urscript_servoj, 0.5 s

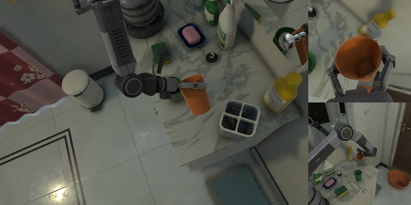R joints 15 52 89 60 66 -16, 509 27 1021, 12 79 -60, 58 44 69, 70. Camera 764 -73 1597, -41 -4 -91, 35 92 -20
servoj([0.2635, 0.9078, 1.5468, 1.0524, 1.1555, -0.2772])
rq_move(61)

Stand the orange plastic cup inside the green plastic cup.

servoj([0.3144, 1.0092, 1.4247, 0.6872, 1.5443, 0.3976])
rq_move(91)
